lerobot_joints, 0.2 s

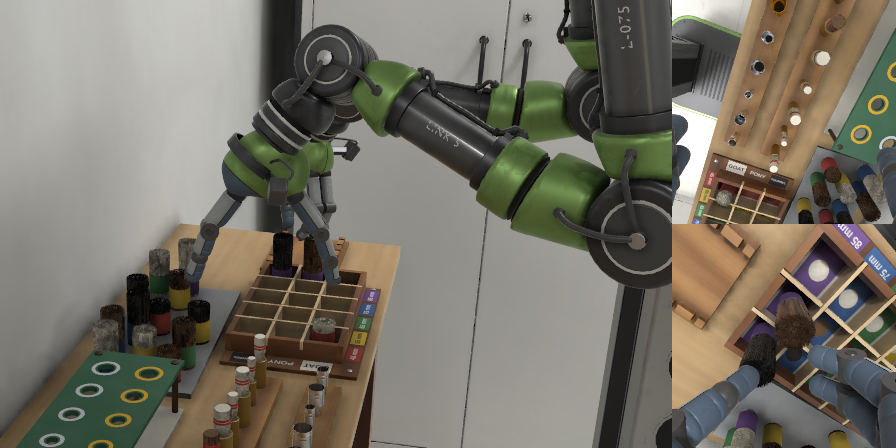R joints 1 -21 116 -26 -62 -128, 389 -259 115, 8 8 -99, -70 72 0, 34, tips 0 -26 145, 12 25 146, -12 25 147. L joints -20 -22 134 -22 -79 -147, 359 161 223, 0 0 -100, 96 26 0, 126, tips 0 75 145, 12 -74 147, -12 -74 147. Torso joints 820. Base. Camera 160 1187 675, 11 -93 -36, -99 -14 5
{"right_j1.pos": 1.2, "right_j2.pos": -21.5, "right_j3.pos": 115.6, "right_j4.pos": -26.2, "right_j5.pos": -62.4, "right_j6.pos": -127.5, "right_grip.pos": 27, "right_thumb_x.pos": 0.0, "right_thumb_y.pos": -26.2, "right_thumb_z.pos": 145.4, "right_index_x.pos": 11.5, "right_index_y.pos": 25.0, "right_index_z.pos": 146.5, "right_middle_x.pos": -11.5, "right_middle_y.pos": 24.9, "right_middle_z.pos": 146.6, "left_j1.pos": -20.3, "left_j2.pos": -21.9, "left_j3.pos": 134.4, "left_j4.pos": -22.3, "left_j5.pos": -79.2, "left_j6.pos": -146.9, "left_grip.pos": 100, "left_thumb_x.pos": 0.0, "left_thumb_y.pos": 75.2, "left_thumb_z.pos": 145.4, "left_index_x.pos": 11.5, "left_index_y.pos": -74.1, "left_index_z.pos": 146.5, "left_middle_x.pos": -11.5, "left_middle_y.pos": -74.1, "left_middle_z.pos": 146.5, "t1.pos": 820.5, "forward.pos": 0.0, "left.pos": 0.0, "turn_left.pos": 0.0}

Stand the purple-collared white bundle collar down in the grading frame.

{"right_j1.pos": -4.4, "right_j2.pos": -10.6, "right_j3.pos": 107.6, "right_j4.pos": -29.7, "right_j5.pos": -69.2, "right_j6.pos": -124.8, "right_grip.pos": 27, "right_thumb_x.pos": 0.0, "right_thumb_y.pos": -26.1, "right_thumb_z.pos": 145.9, "right_index_x.pos": 11.5, "right_index_y.pos": 24.9, "right_index_z.pos": 146.4, "right_middle_x.pos": -11.5, "right_middle_y.pos": 24.7, "right_middle_z.pos": 146.5, "left_j1.pos": -20.2, "left_j2.pos": -21.9, "left_j3.pos": 134.4, "left_j4.pos": -22.2, "left_j5.pos": -79.2, "left_j6.pos": -146.9, "left_grip.pos": 100, "left_thumb_x.pos": 0.0, "left_thumb_y.pos": 75.2, "left_thumb_z.pos": 145.4, "left_index_x.pos": 11.5, "left_index_y.pos": -74.1, "left_index_z.pos": 146.5, "left_middle_x.pos": -11.5, "left_middle_y.pos": -74.1, "left_middle_z.pos": 146.5, "t1.pos": 820.5, "forward.pos": 0.0, "left.pos": 0.0, "turn_left.pos": 0.0}
